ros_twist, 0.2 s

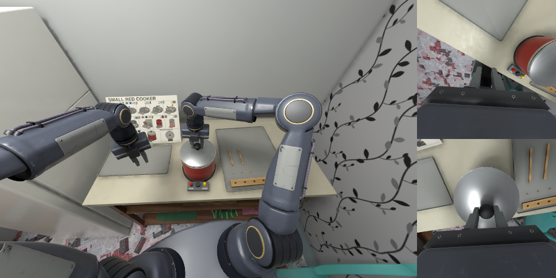R 469 -73 1000, 0 0 -100, -31 -95 0, 33. L 414 160 1040, -1 0 -100, 24 -97 0, 22. Base. Head -14 47. Camera 49 -20 1503, 66 -17 -74, -25 -97 0

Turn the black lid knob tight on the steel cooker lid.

right_twist: {linear: {x: 0.000, y: 0.000, z: 0.000}, angular: {x: 0.00, y: 0.00, z: -1.35}}
right_gripper: {position: 0.027}
left_twist: {linear: {x: 0.000, y: 0.000, z: 0.000}, angular: {x: 0.00, y: 0.00, z: 0.00}}
left_gripper: {position: 0.022}
cmd_vel: {linear: {x: 0.000, y: 0.000}, angular: {z: 0.00}}
head: {pan: 0.00, tilt: 0.00}
